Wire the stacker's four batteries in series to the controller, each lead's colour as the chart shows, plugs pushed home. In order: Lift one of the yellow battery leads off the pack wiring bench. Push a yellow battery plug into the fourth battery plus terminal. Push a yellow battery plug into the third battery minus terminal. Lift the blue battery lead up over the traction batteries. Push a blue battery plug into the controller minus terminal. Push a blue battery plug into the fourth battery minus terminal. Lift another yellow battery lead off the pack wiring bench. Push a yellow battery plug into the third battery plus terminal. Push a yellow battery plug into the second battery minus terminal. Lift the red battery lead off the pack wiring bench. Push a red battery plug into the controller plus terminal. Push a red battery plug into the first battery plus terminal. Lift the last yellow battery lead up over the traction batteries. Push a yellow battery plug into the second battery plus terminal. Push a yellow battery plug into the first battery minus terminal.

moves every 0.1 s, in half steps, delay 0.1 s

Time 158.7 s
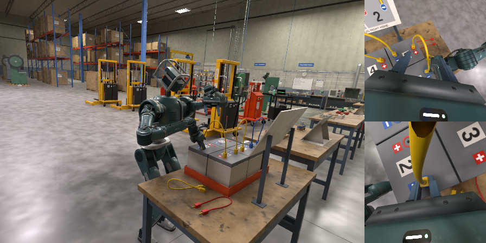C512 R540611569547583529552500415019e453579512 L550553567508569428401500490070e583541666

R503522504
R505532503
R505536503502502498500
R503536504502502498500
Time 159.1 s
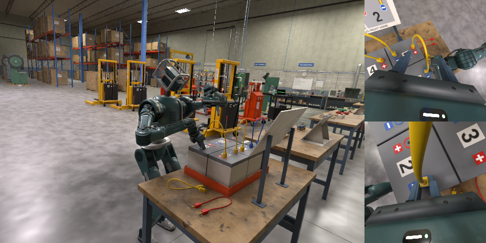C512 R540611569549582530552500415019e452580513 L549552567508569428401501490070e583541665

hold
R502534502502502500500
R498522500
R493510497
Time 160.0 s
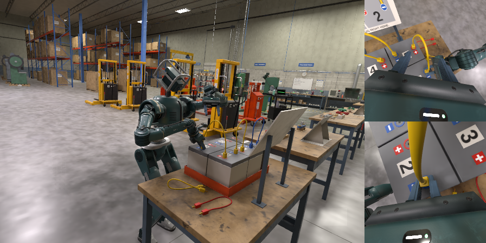C512 R541611569551580531551500414019e450580512 L550553567508569428401500490070e583541666

hold
R493498497500500500515
R496500499
R500500500
R504498501502500498500
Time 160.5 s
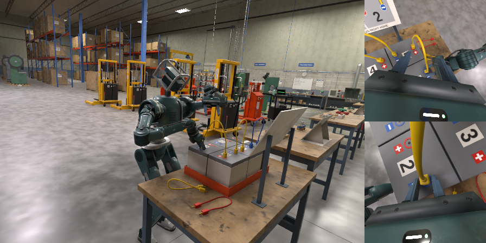C512 R540611569551580531551500414034e450580512 L549552567508569428401500490070e583541665

R504494501503500495500
R502486500505500493500e489490498
R502484500504500491500
R502488500503500493500
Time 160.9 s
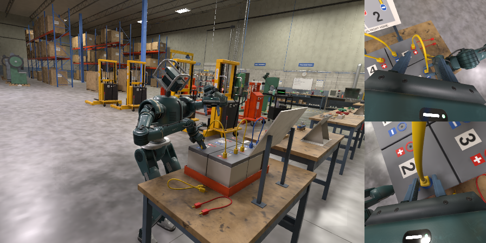C512 R541609569554577533551500414034e449579512 L549552567508569428401500490070e583541666

hold
hold
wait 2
R500502500500500500466
hold
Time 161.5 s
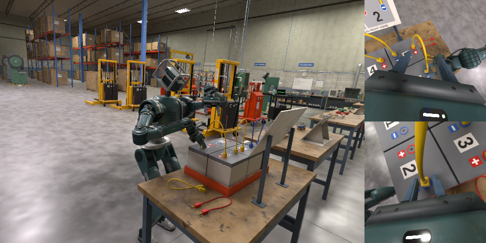C512 R541608569556576533551500414033e448579512 L549552567508569428401500490070e583541666

R500500500
hold
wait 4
R502504502
R505512503
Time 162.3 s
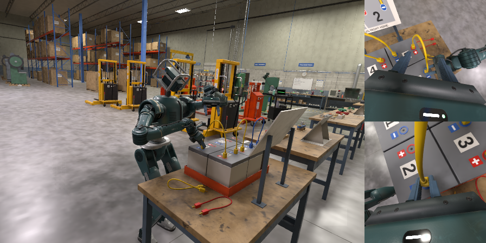C512 R541608569556576533551500414019e448579512 L549552567508569428401500490070e583541666

R507520505
R507530507
R507528505502500500500
R507524503
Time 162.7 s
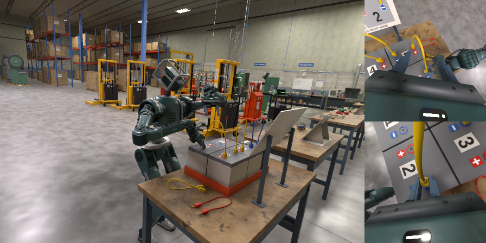C512 R541609570557575533551499414019e448580512 L549552567508569428401501490070e583541666

R502514502
R498502500
R498496498
R498492500
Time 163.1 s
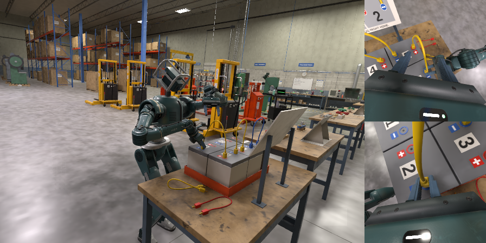C512 R541609570557575534551500414019e447580512 L550553567508569428401500490070e583541666

hold
hold
hold
R498492498500500500526 L513496524500502500480
L528492550500504502500
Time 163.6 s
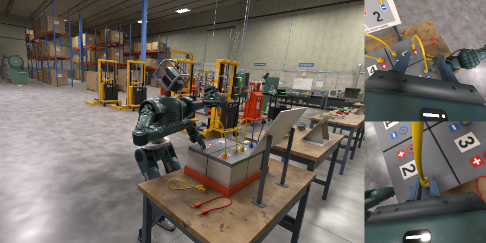C512 R541609570556576534551500414019e448580512 L550552567508569428401500490070e583541666

L545488575500506502500
R496496499 L555492585502506500500
R484480491 L562496590500506500500e505524605
R472460479 L562502590500506500500
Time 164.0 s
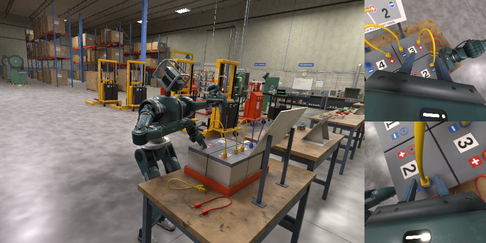C512 R541607569556576533551500414045e447579512 L558550581505570428400500493050e586545681

R464452458500498500500 L564506592500500500500
R468458437500496500500 L563510588500494502500
R492486416500496500500 L555510575500492502500
R517518407502494500500 L542508559502492500500
